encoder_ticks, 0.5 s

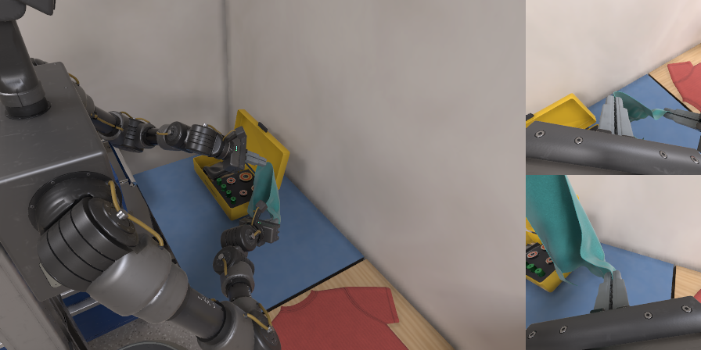R joints 31 21 -81 96 27 -43 27, 558 -14 194, 80 39 -46, 52 -83 19, 2. L joints 32 27 -52 120 -6 -73 22, 578 99 346, 82 -23 -53, -50 -74 -45, 1. Torso joints 931. Base. Camera 88 -672 1072, 41 64 -65, 85 -52 3
2405,2290,1131,3138,2350,1558,2359,2,2410,2352,1451,3413,1979,1218,2297,1,931,0,0,2048

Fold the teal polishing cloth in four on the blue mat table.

2467,2358,1180,3212,2070,1489,2461,0,2337,2377,1619,3390,1698,1460,2437,0,930,0,0,2048
